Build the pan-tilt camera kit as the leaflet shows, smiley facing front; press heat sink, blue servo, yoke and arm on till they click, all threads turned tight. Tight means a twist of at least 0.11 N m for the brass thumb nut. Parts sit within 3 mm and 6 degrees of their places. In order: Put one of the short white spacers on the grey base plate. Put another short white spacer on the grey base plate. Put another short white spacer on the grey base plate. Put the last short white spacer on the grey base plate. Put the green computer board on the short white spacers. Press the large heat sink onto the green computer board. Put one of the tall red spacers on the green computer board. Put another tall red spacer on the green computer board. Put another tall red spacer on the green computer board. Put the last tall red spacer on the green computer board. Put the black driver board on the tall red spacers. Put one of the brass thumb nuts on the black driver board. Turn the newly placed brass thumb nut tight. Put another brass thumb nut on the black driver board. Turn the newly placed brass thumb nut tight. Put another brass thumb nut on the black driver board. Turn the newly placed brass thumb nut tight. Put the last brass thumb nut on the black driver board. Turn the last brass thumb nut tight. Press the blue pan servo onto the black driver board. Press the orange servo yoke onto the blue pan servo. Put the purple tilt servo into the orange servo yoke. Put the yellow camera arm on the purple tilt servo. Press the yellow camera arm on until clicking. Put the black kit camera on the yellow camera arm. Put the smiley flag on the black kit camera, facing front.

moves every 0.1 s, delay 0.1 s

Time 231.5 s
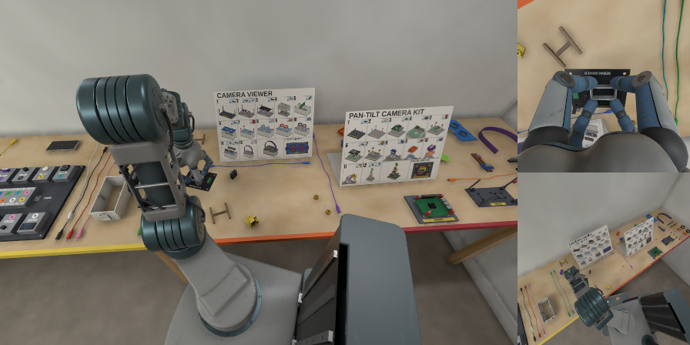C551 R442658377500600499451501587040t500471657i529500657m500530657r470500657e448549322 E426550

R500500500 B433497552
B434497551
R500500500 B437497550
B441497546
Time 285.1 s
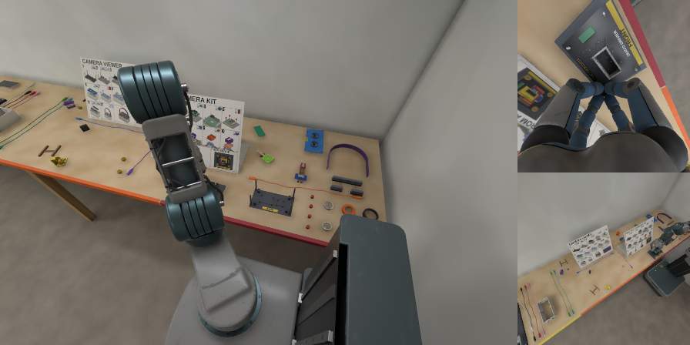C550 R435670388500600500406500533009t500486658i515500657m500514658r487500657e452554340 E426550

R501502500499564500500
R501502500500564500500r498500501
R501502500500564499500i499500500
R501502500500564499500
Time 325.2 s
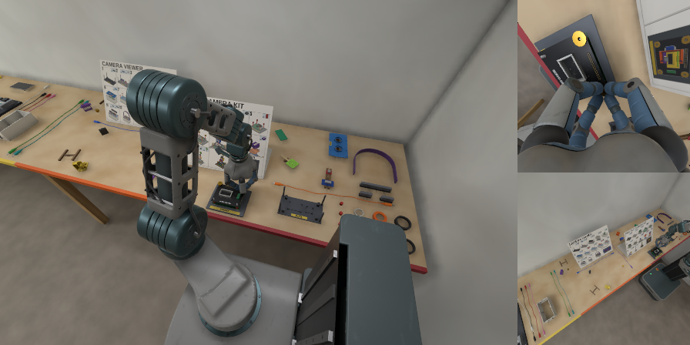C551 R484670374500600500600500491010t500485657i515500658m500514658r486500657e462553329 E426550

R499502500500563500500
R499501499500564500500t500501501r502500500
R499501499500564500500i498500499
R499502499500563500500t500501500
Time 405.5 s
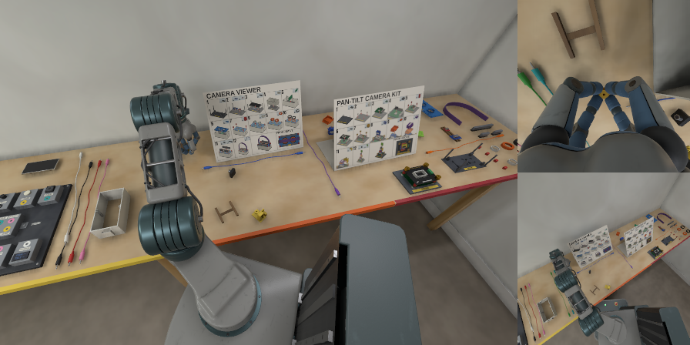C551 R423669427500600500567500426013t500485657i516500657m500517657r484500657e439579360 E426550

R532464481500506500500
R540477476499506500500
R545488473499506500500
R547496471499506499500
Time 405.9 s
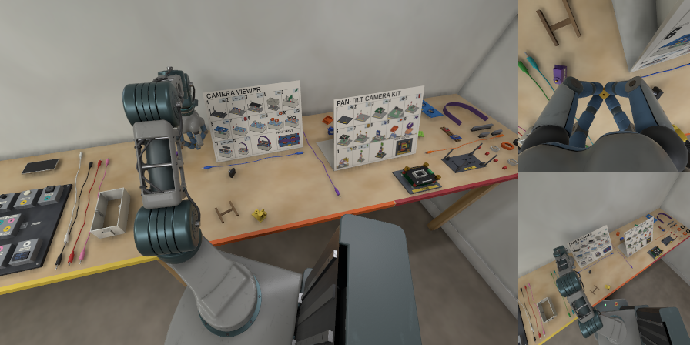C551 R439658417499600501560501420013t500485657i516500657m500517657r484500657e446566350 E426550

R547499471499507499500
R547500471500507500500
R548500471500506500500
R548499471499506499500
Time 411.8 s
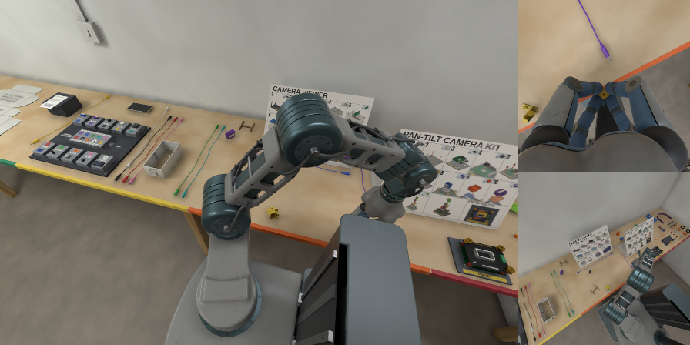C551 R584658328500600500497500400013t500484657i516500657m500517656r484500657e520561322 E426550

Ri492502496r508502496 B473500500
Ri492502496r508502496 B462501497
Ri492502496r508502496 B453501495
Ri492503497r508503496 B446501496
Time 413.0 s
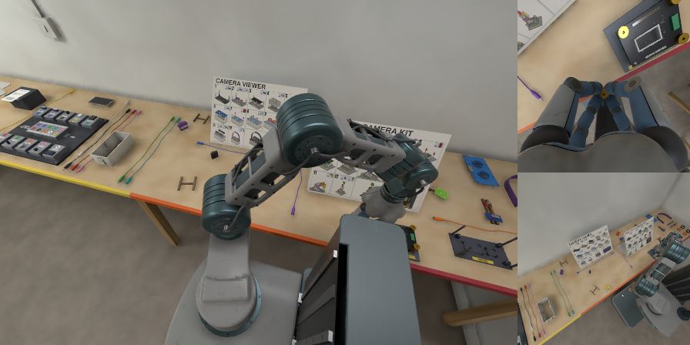C551 R584658328500600500497500400013t500484657i516500657m500516656r484500657e520561322 E426550

Ri492503496r508503496 B459501502
Ri492503496r508503496 B469501502
Ri492503496r508503496 B480501503
Ri492503496r508503496 B491501502
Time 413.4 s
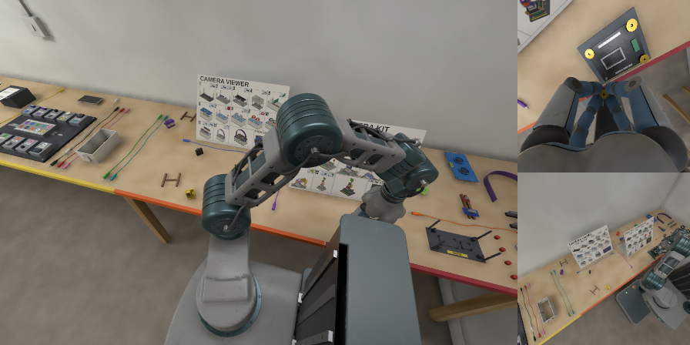C550 R584658328500600500497500400013t500484657i516500657m500516656r484500657e519561322 E426550

Ri492503496r508503496
Rt500505498i492503496r508503496
Ri492503496r508503496
Ri492503496r508503496
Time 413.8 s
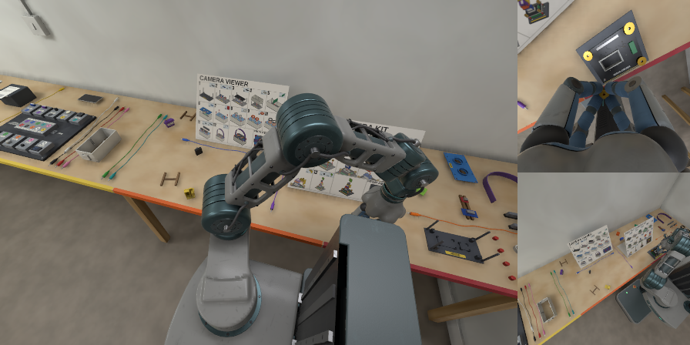C551 R584658328500600500497500400013t500484657i516500657m500517656r484500657e520561322 E426550

Ri492503496r508503496
Ri492503496r508503496
Ri492503496r508503496
Ri492503496r508503496
Ri492503496r508503496
Ri492503496m500493497r508503496
R500503500i492503496r508503496 B500500500
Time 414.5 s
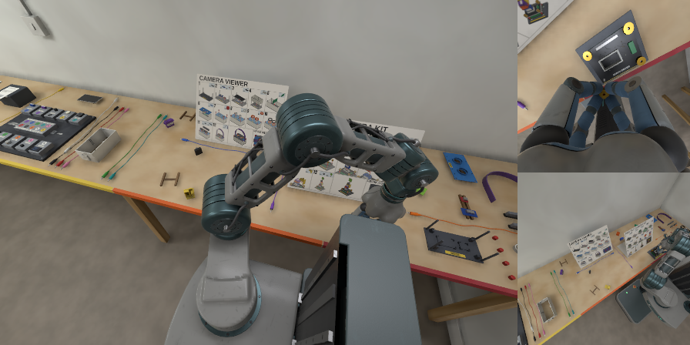C551 R584658328500600500497500400013t500484657i516500657m500517656r484500657e520561322 E426550

R499512499i492503496r508503496
R499519498i492503496m500491496r508503496
R499521498i492503496r508503496
R499518499i492503496r508503496
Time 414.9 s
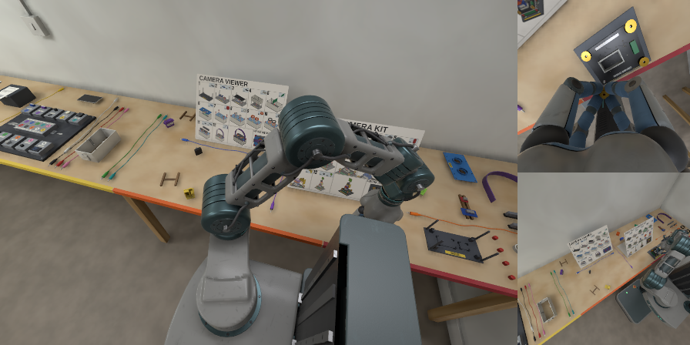C551 R584663328500600500497500400013t500485657i516500657m500517657r484500657e522563322 E426550

R499510499i492503496m500492496r508503496
Ri492503496r508503496
Ri492503496r508503496
Ri492503496r508503496
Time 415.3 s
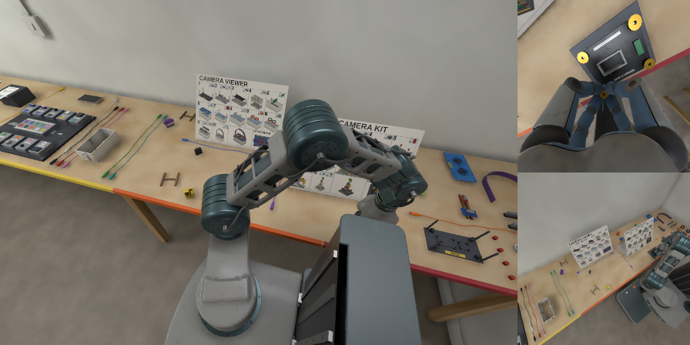C551 R584667328500600500497500400013t500484657i516500657m500517657r484500657e523564322 E426550

Ri492503496r508503496
Ri492503496r508503496
Rt500505497i492503496r508503496
Ri492503496r508503496
Ri492503496r508503496
Ri492503496r508503496
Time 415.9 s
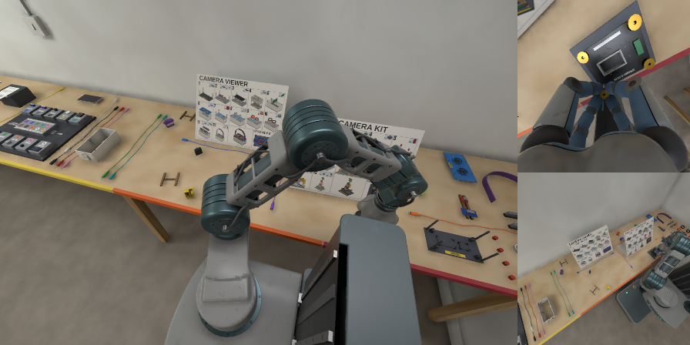C551 R584667328500600500497500400013t500485657i516500657m500517657r484500657e523564322 E426550

Ri492503496r508503496
Ri492503496r508503496
Ri492503496r508503496
Ri492503496r508503496
Ri492503496r508503496
Ri492503496r508503496
Ri492503496r508503496
Ri492503496r508503496
Ri492503496r508503496
R500501499i492503496r508503496
R500503499i492503496r508503496
R500504500i492503496r508503496
R500504500i492503496r508503496
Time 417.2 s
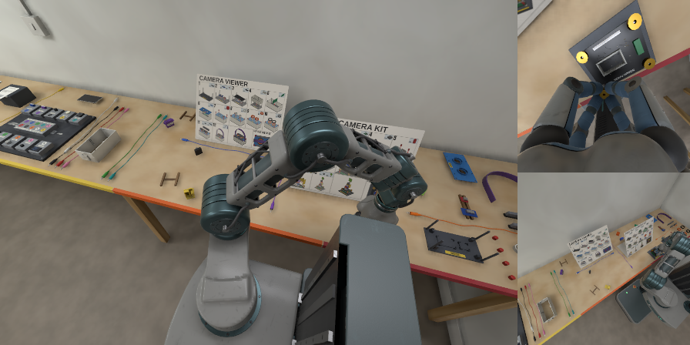C551 R584668327500600500497500400013t500485657i516500657m500517657r484500657e523564322 E426550

R500504500i492503496m500493497r508503496
R500504500i492503496r508503496
R500504500i492503496r508503496
R500504500t500504498i492503496m500491496r508503496
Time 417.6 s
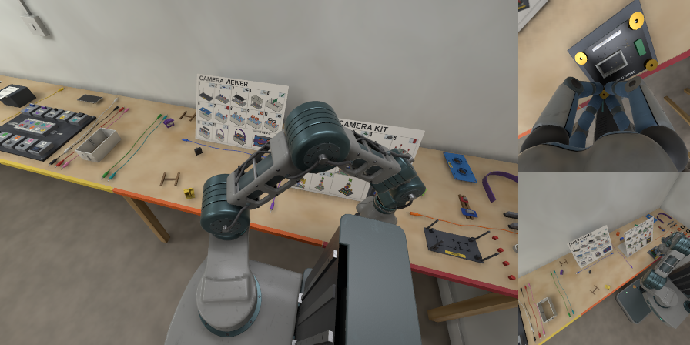C551 R584670327500600500497500400013t500485657i516500657m500517657r484500657e524565322 E426550

R500504500i492503496r508503496
R500504500i492503496r508503496
R500504500i492503496m500492496r508503496
R500504500i492503496r508503496
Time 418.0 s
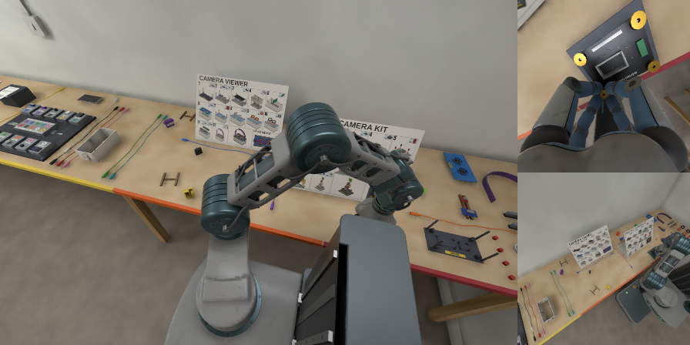C551 R584672328500600500497500400013t500484657i516500657m500517657r484500657e525566322 E426550

R500503500i492503496r508503496
R500503499i492503496r508503496
Ri492503496r508503496
R500500500i493503496m500493497r507503496
Ri493503496m500494497r507503496
Ri492503496r508503496
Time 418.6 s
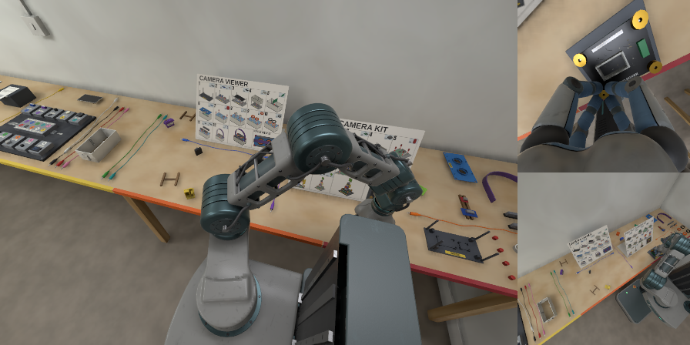C551 R584672328500600500497500400014t500484657i517500657m500517657r483500657e525566322 E426550

Ri492503496m500492496r508503496
Ri492503497r508503497
Ri492503496r508503496
Rt500503499i495502498m500495498r505502498
R500500499t500501499i498501499m500498499r502501499
Rt500499500i501500500m500501500r499500500
Rt500497500i503500500m500504500r497500500
Rt500496500i504500500m500504500r496500500
hold
Rt500497500
Rt500498500i502500500m500501500r498500500
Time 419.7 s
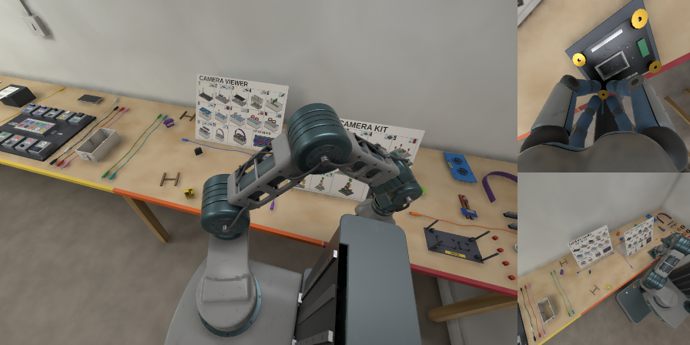C551 R584672327500600500497500400023t500479657i521500657m500521657r479500657e525566322 E426550

Rt500498500m500502500
Ri502500501m500502501
Rr499500501
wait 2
R500490500t500504501i495500500m500495500r505500500
R501481500500497500500
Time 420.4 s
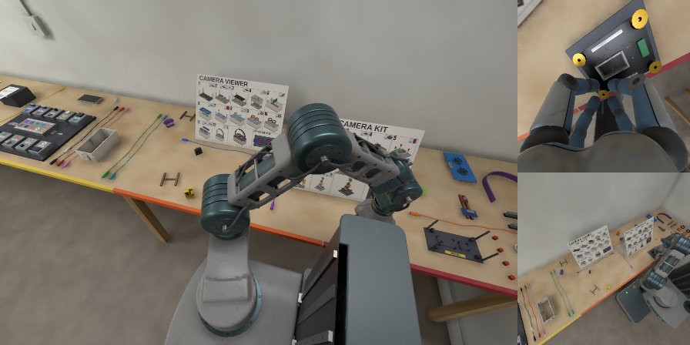C551 R584672327500600500497500400027t500477657i523500658m500523658r477500658e525566322 E426550

R501485500500477500500t500505500i494500500m500494500r506500500
R500495500500455500500t500506500i494500500m500494500r505500500
R500500500500444500500t500503498i496500498m500496498r504500498
R500500500500442500500t500506497i491500496m500492496r509500496
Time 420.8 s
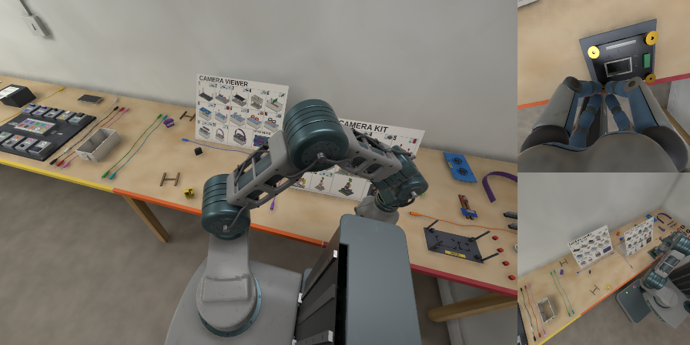C551 R584667327500600500539500408013t500484658i516500658m500516658r484500658e523564322 E426550

R500500500500442500500t500502499i496500498m500497498r504500498
R500500500500442500500t500505499i493500497m500493497r507500497
R500500500500442500500t500507497i489500495m500489495r511500495
R500500500500442500500t500508496i488500494m500488494r512500494
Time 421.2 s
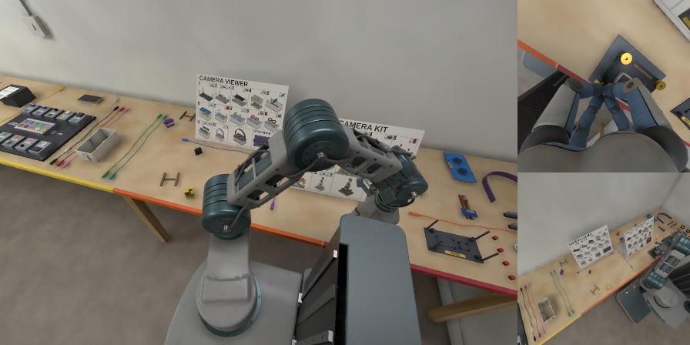C551 R584667327500600500597500477004t500488656i511500655m500511655r489500655e523563322 E426550

R500500500500442500500t500497502i504500502m500504502r496500502
R500500500500442500500t500499500i501500500m500500501r499500500
R500500500500441500500i499500500m500499500r501500500
R500500500500441500500t500499501i502500501m500501501r498500501
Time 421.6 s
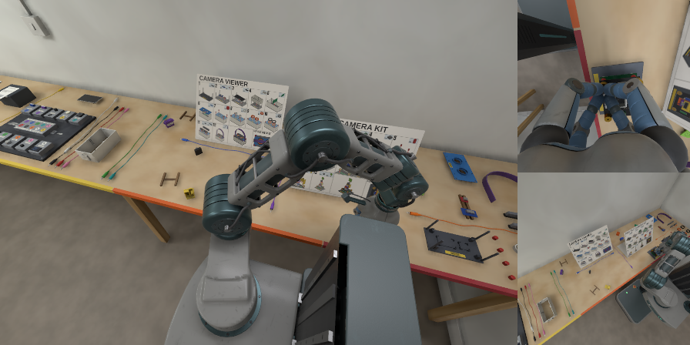C551 R584667327500600500582500558007t500487656i512500656m500513656r488500656e523563322 E426550

R500500500500442500500
R500500500499442500500
R500499500499442500500
R499499500500442500500
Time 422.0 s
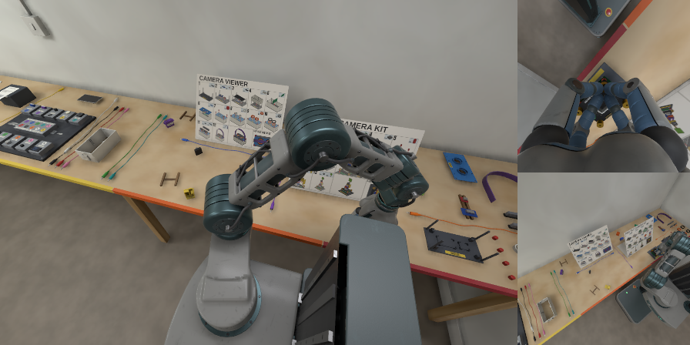C551 R584667327500600500522500598009t500486658i514500657m500514657r486500657e524563322 E426550

R499500500500442500500
R500500500500442500500
R500500500500442500500
R500500500500442500500
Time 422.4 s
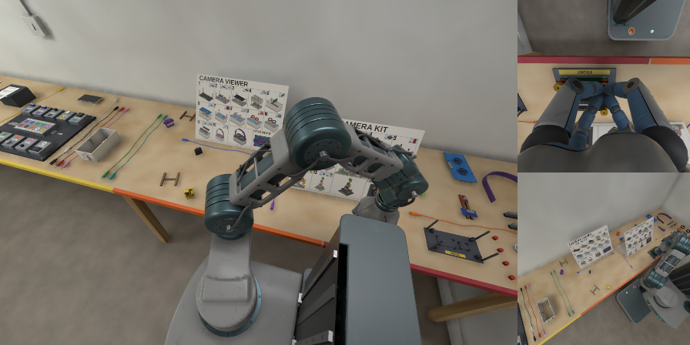C551 R584667327500600500434500575009t500486658i514500657m500514657r486500657e524563322 E426550

R500500500500442500500
R500501500500445500500
R500507499500465500500
R500512500500491500500
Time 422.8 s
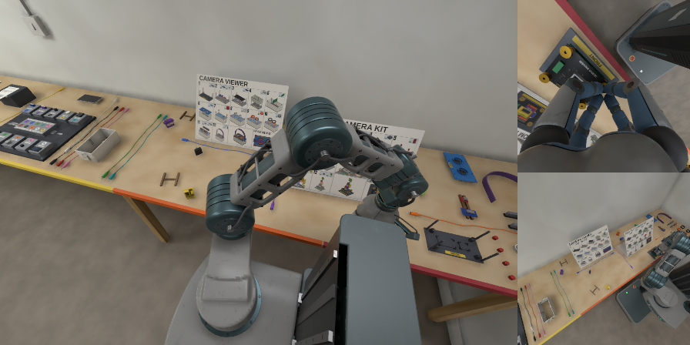C551 R584668327500600500401500513009t500486658i514500657m500514657r486500657e524563322 E426550

R500510500500522500500
R500504500500547500500
R500502500500559500500
R500502500500562500500
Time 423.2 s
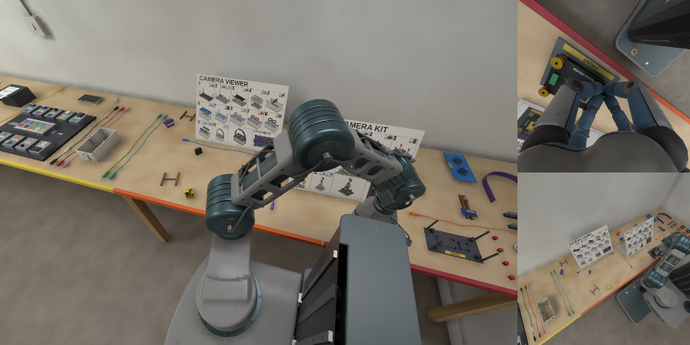C550 R584670327500600500421500561009t500486658i514500657m500513657r486500657e526564322 E426550

R500502500500563500500m500501501r499500501
R500502500500563500500
R501502500500562500500
R501502500499562500500r499500501
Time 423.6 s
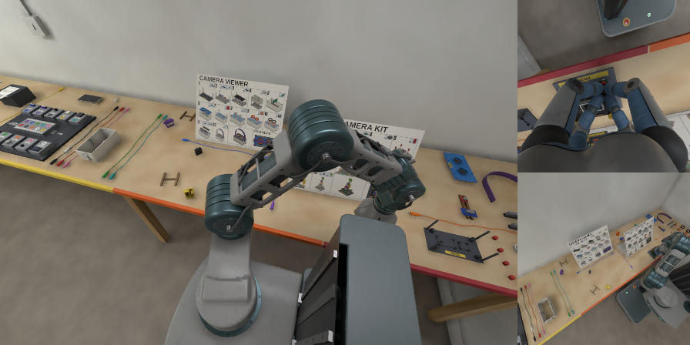C551 R584670327500600500497500600009t500486658i514500657m500513657r486500657e525564322 E426550

R501502500499562500500t500501499
R501502500500562500500i499500501m500502501
R501502500500562500500
R501502500500563500500
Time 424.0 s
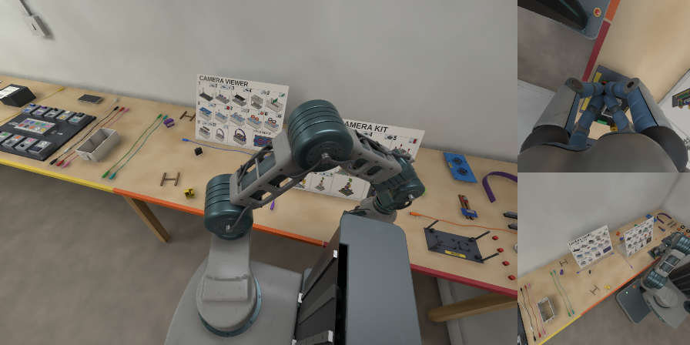C551 R584670327500600500568500574008t500486657i515500658m500513657r486500658e525564322 E426550

R501502500500563500500i499500500
R501502500500562500500
R501502500500562500500t500501500i499500499
R501502500500562500500m500502501
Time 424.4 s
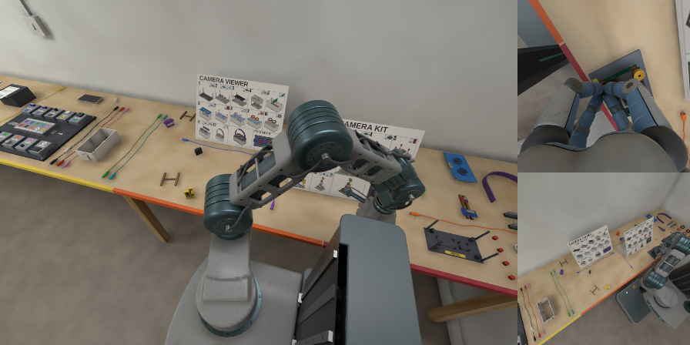C551 R584670328500600500600500494009t500486657i514500658m500514657r486500658e525564322 E426550

R501502499500562500500
R501502499500563500500m500502502
R501502499500563500500
R501502499499562500500m500501501
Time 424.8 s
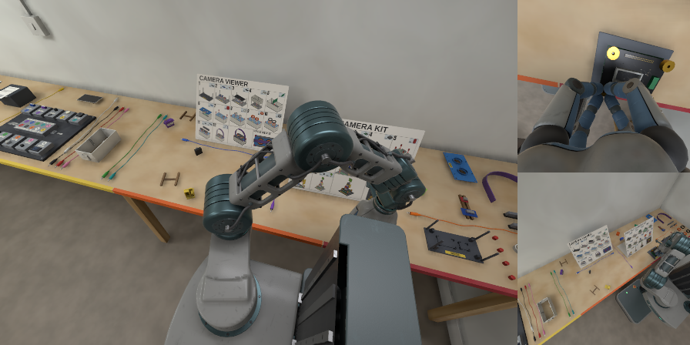C551 R584670328500600500549500413011t500486657i514500657m500516659r485500658e525564322 E426550

R500502499499562500500r501500500
R500502500500563499500t500501500m500499499
R500502499500563499500
R501502499500562500500m500498499r501500499
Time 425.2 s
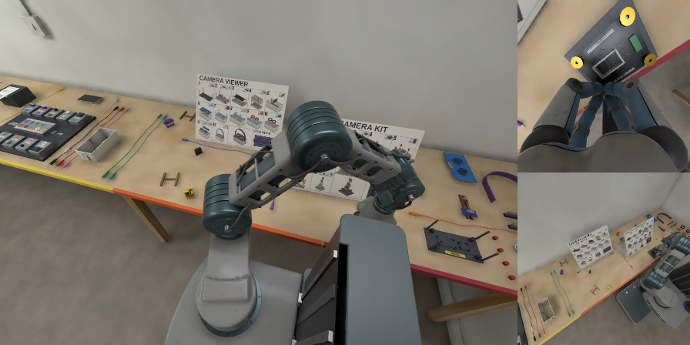C551 R584670328500600500474500403011t500486657i514500657m500516659r485500658e525565322 E426550

R501502499500562500500m500498499
R500501499500558500500
R500498500499538500500m500497498r502500499
R500495500499516500500
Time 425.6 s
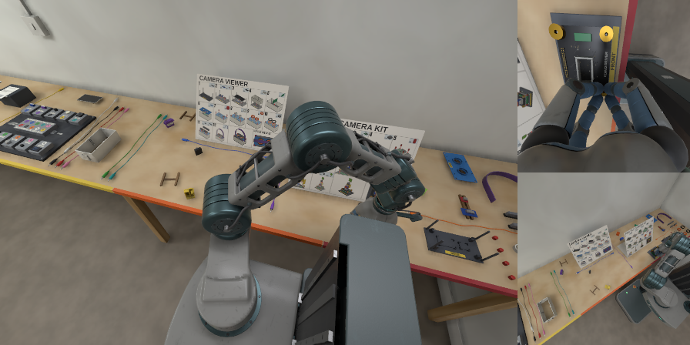C551 R584670327500600500412500453010t500486658i514500657m500516659r485500658e525565322 E426550

R500495500
R500497499t500499500
Rm500500501r499500500
hold
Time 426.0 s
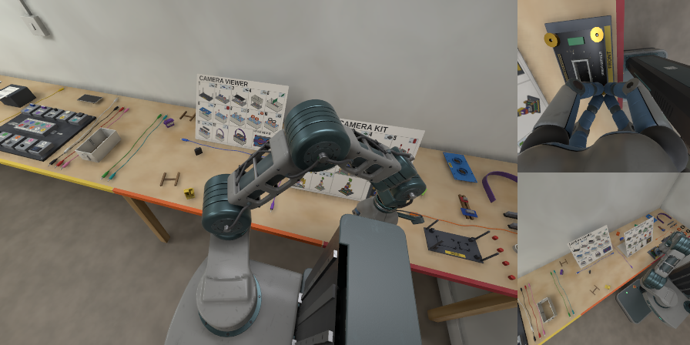C551 R584669327500600500409500459008t500486657i514500657m500513657r487500657e524564322 E426550

hold
R500500500500476500500
R500500500501451500500
R500500500501440500500
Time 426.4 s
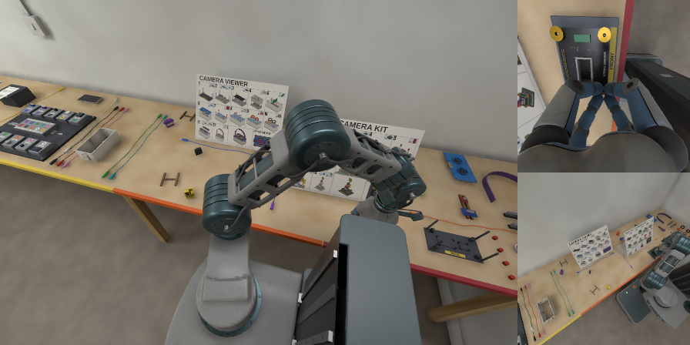C551 R584669327500600500420500440009t500486658i514500657m500514658r486500657e524564322 E426550

R500500500500440500500
R500501501500440500500
R500501500500440500500
R500500499500440500500
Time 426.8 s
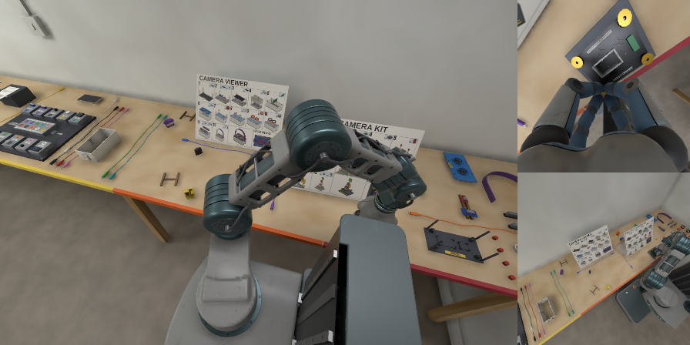C551 R584669327500600500505500400009t500486658i514500657m500514658r486500657e524564322 E426550

R500499500500439500500
R500500501500439500500
R500500500500440500500
R500500500500440500500
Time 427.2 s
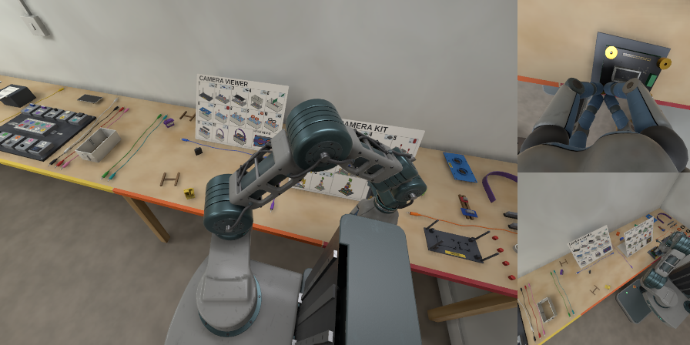C551 R584669327500600500580500440009t500486658i514500657m500514658r486500657e524564322 E426550

R500500500500440500500
R500500500500439500500e498502500
R500500500500439500500
R500500500500440500500
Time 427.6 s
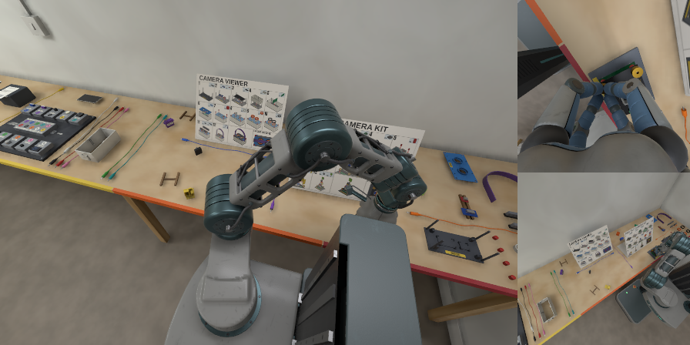C551 R584668327500600500597500523009t500486658i514500657m500514658r486500657e524563322 E426550

R500500500500440500500
R500500500500440500500
R500499500500439500500
R500500500500439500500
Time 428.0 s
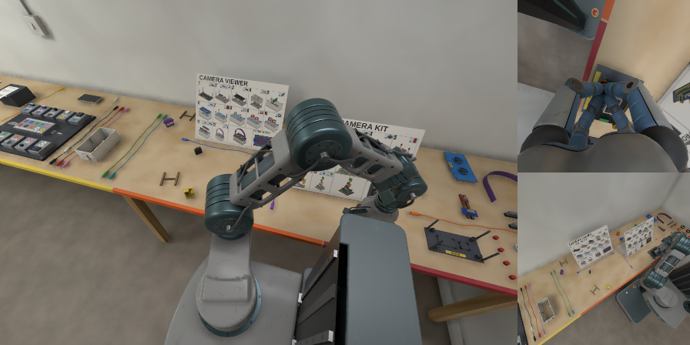C551 R584668327500600500545500589009t500486658i514500657m500514658r486500657e524563322 E426550

R500500500500440500500
R500500500500440500500
R500500500500440500500
R499500500500440500500
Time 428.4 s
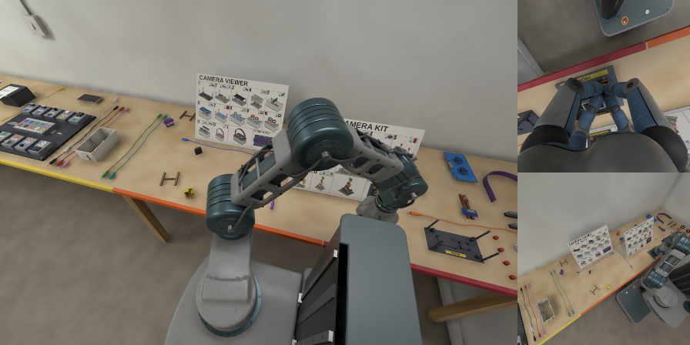C551 R584668327500600500461500592009t500486658i514500657m500514658r486500657e525563322 E426550

R499500500500439499500
R500500500500439499500
R500500500500444500500
R500504500500464500500
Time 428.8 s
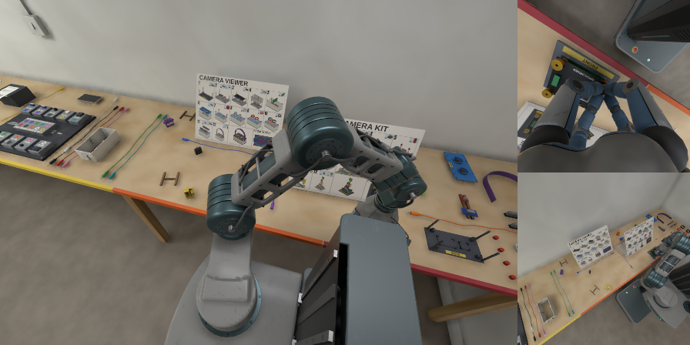C551 R584668327500600500405500531009t500486658i514500657m500514658r486500657e525563322 E426550

R500507500500490500500
R500505499500522500500
R500503499500547500500i501500500m500501500
R500503500500560500500
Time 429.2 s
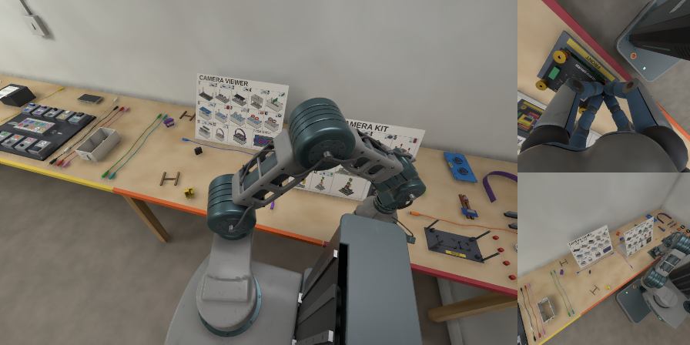C551 R584669327500600500413500549009t500486658i513500657m500513657r485500657e525563322 E426550

R500502500500563500500r501500501
R501502500500563500500
R501502500500562500500i501500501
R500502500500562500500t500501500m500501500
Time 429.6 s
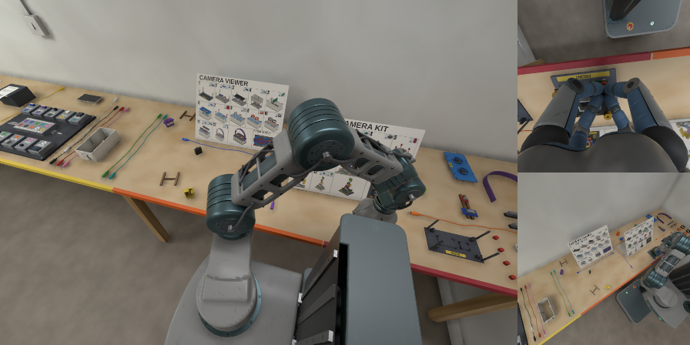C551 R584669327500600500483500598009t500486658i514500657m500514657r486500658e525563322 E426550

R500502500500563500500
R500502500500563501500
R501502500500562501500m500501501
R501502500500562500500m500501501
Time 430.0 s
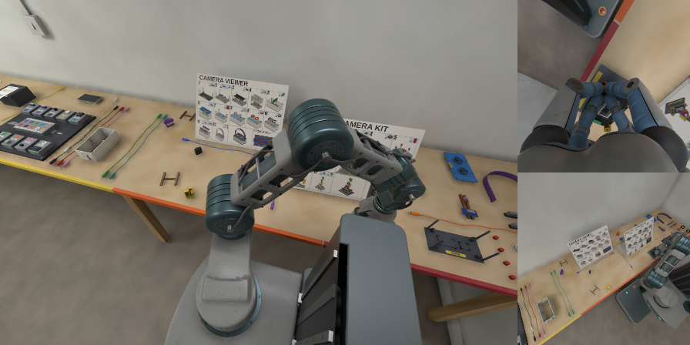C550 R584669327500600500565500576009t500486658i515500658m500514657r487500658e525564322 E426550

R500502500499563500500i499500500r499500500
R500502500500563500500
R501502500500562500500
R501502500500562500500t500501499
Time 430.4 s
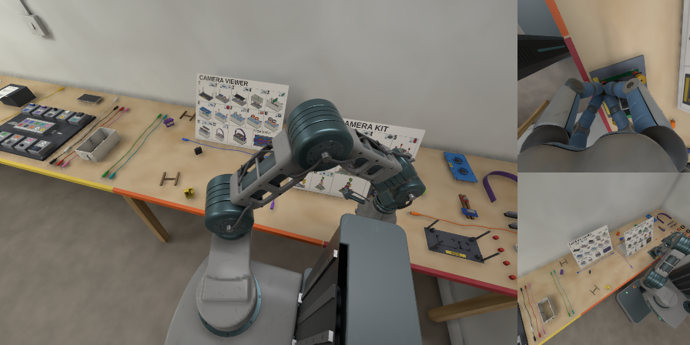C551 R584669327500600500600500508009t500486658i514500658m500514657r486500658e525564322 E426550

R501502500500563500500r499500500
R501502500500563500500
R501502500500562500500
R501502499500562500500
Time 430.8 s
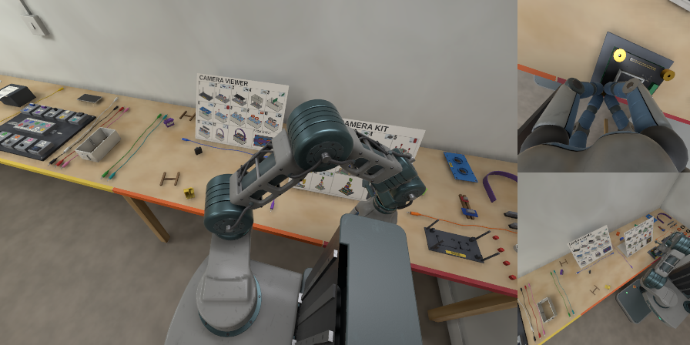C551 R584670328500600500570500428009t500486657i514500658m500514657r486500658e525564322 E426550

R501502499500563500500
R501502499499563500500
R500502499499563500500
R500502500500562499500r501500500
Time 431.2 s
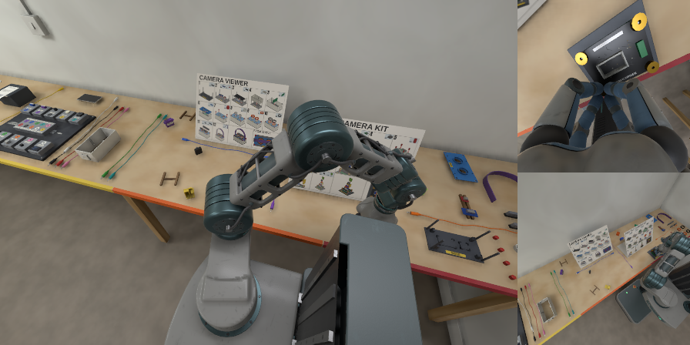C551 R584670327499600500478500403010t500486657i514500658m500515658r485500658e525564322 E426550

R500502499500562499500
R500502499500563500500i500500499
R500501500500559500500
R500498500500538500500m500499500r501500499
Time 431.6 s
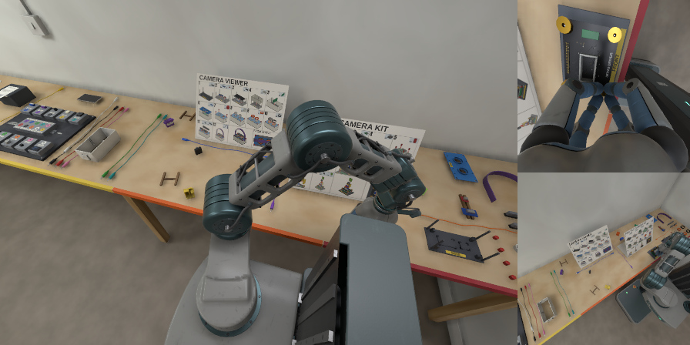C551 R584670327500600500411500454010t500486657i514500657m500515658r485500658e524564322 E426550

R500495500500516500500
R501495500
Rt500500501i500500501
Rr500500501
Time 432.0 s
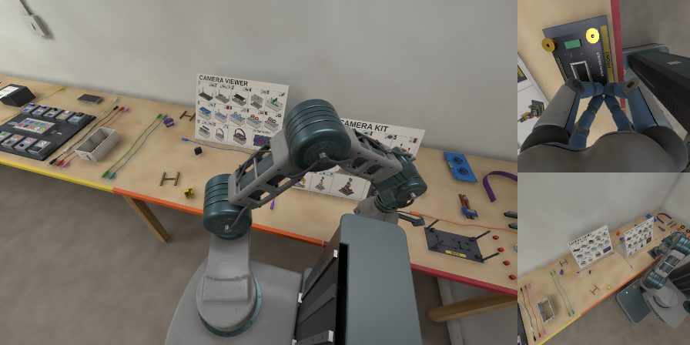C551 R584668327500600500406500467009t500486658i514500657m500514658r486500657e524564322 E426550

hold
hold
R500500499500475500500
R500501500500450500500
R500501500500438500500
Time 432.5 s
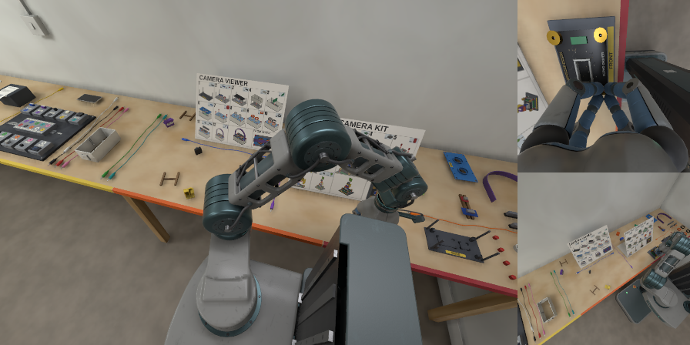C551 R584668327500600500416500446009t500486658i514500658m500514658r486500658e524564322 E426550

R499500500500438500500
R499500500500438500500
R500500500500438500500
R501500500500437500500
